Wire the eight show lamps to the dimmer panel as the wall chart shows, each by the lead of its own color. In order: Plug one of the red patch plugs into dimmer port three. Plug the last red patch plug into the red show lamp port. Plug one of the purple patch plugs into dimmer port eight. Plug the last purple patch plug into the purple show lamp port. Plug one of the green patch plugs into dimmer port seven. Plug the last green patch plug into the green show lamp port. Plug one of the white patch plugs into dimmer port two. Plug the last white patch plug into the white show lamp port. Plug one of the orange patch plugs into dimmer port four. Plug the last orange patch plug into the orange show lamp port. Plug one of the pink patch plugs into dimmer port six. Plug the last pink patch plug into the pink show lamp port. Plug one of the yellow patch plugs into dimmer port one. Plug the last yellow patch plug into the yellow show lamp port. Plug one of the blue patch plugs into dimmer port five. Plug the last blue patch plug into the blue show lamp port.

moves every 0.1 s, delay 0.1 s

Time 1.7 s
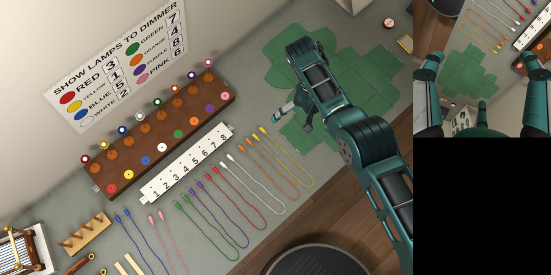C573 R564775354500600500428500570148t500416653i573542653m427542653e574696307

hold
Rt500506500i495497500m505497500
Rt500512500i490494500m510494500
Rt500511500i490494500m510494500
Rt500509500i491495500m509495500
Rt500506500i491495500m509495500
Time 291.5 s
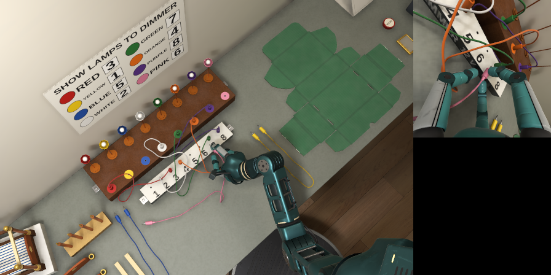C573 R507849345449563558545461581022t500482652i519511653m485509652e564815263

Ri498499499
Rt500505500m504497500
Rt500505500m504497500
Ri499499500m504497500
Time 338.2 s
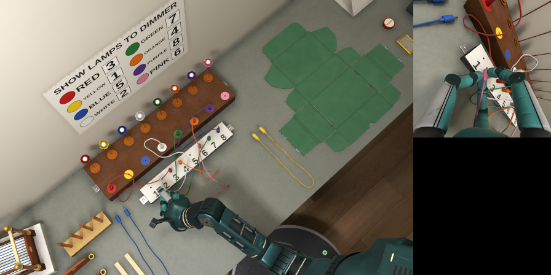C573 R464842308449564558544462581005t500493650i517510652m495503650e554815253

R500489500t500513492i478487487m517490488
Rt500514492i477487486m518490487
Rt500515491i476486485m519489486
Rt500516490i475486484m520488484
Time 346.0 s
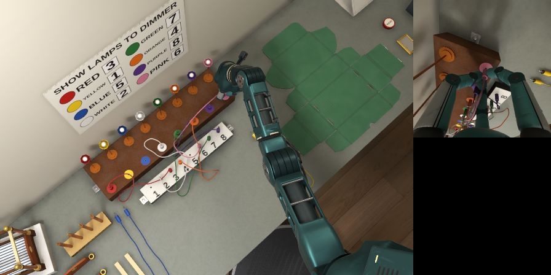C573 R512838394486599498551506414004t500493650i516509652m495503650e548782317

Rt500523484i467481474m528484474
Rt500526481i464479470m531482470
Rt500527480i463479468m532481468
hold
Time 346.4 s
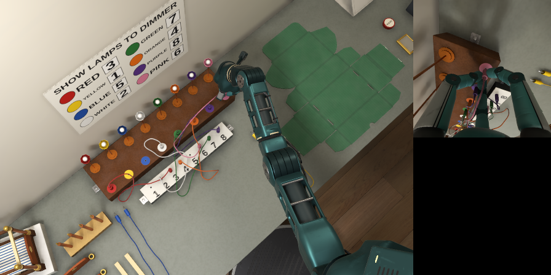C573 R512838394486599498551506414003t500493650i516509652m496503649e548782317

R500505500
R500508500
R500510500
R499511500
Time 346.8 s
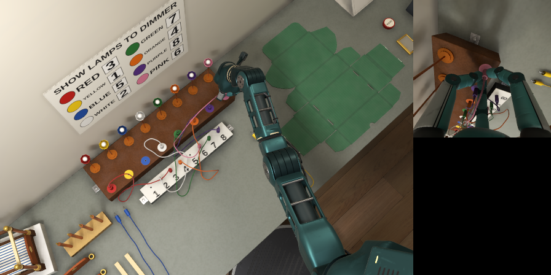C573 R512839394485599498551506414003t500493650i516509652m496503649e548782317

R500514499
R500516499
R500516499
hold
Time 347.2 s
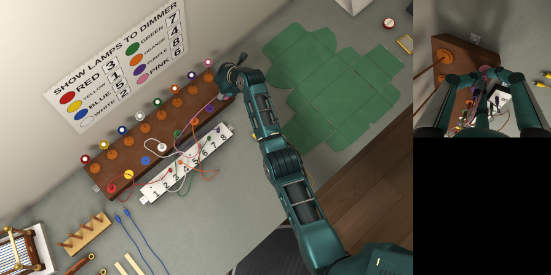C573 R512840394485599499551507414003t500493650i515509651m496503649e548782317

R500510499
R499503500
R500500500
R500498500
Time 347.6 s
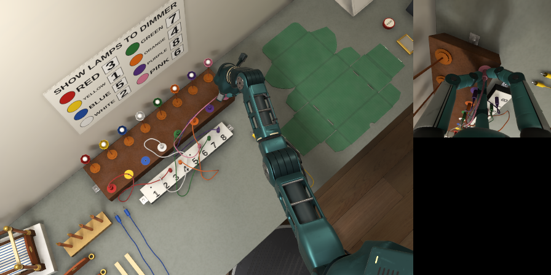C573 R512840394486599498551505414003t500493650i515509651m496503649e548782317

R500497500
Rt500522485i468482476m527484476
Rt500521486i469482477m526485478
Rt500524483i466480473m529483473
Rt500525482i465480471m530482471
Rt500518488i471484480m522487481
Rt500502497i487492493m504497495
Rt500490502i499499500m491505502
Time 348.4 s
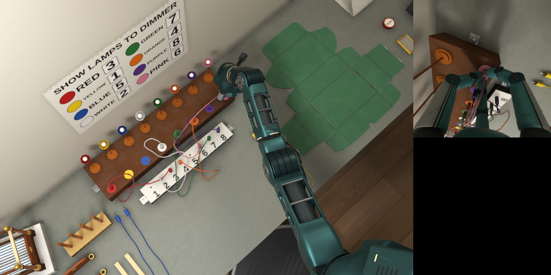C573 R512840394486599497551505414004t500493650i516509652m495503649e548783317

Rt500489502i500500501m488507503
Rt500490503m488507504
Rt500495501m493504502
R500498499t500499500i499499499m498501501
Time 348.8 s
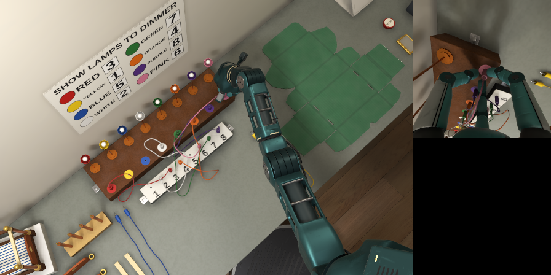C573 R512839394485599498551506414020t500482652i517510653m485509652e548782317

R500495500m501499500
R501488500i498499498
R502480499
R506469493501499500500
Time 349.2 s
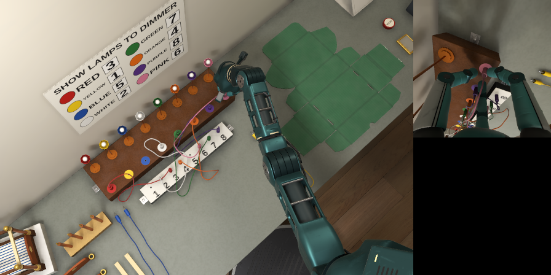C573 R512837394486599498551505414021t500481652i517510653m484509653e548782317

R510463486503496499500i500500501
R516469478506487494500
R519481472509478489500
R519493471510472486500
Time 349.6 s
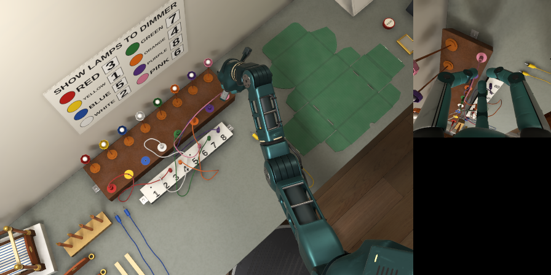C573 R516824389488599502558508419020t500481652i516509653m484509653e550790314

R518499473511470485500
R517503475511469486500
R516505476512469487500
R516507477513469488500
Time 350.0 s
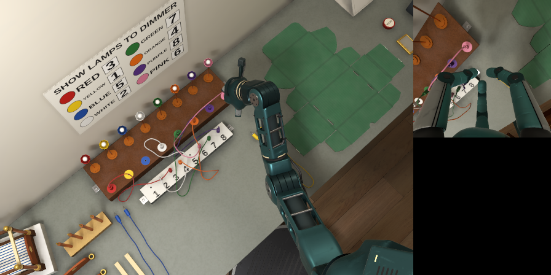C573 R524822379504598517586505450020t500481652i516509653m484509653e552801306

R516509477514469489500
R516510477514469490500
R516511477515469491500
R517512478515469492500
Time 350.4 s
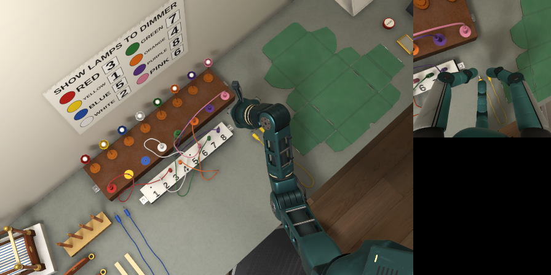C573 R531825370507591540600496491020t500481652i516509653m484509653e557813296

R517513478516469492500
R516513479516470493500
R516514480517471494500
R516515481516473495500
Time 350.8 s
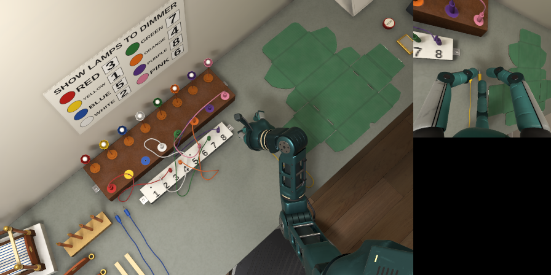C573 R537829361494579561593483532020t500481652i516509653m484509653e565823282

R515516482516474496500
R514518484515476497500
R513519485514478498500
R510520487510482498500
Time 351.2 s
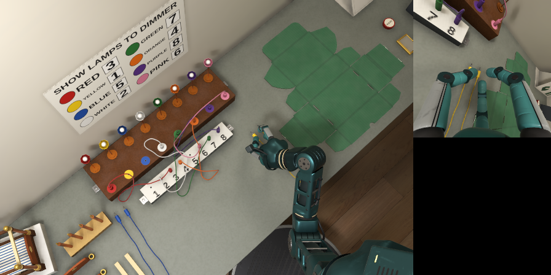C573 R543836354473565571575467558020t500481652i516509653m484509653e571829268

R507519490507487499500
R505516494503493499500
R503512497501497499500
R501507499
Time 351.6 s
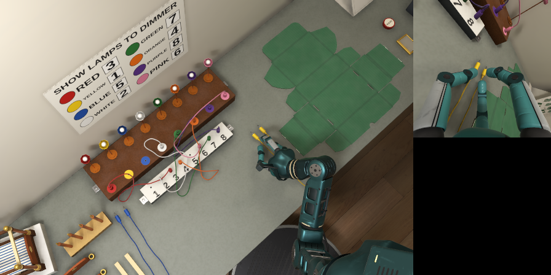C573 R546843350460557572562459567020t500481652i516509653m484509653e573831261

hold
hold
hold
hold
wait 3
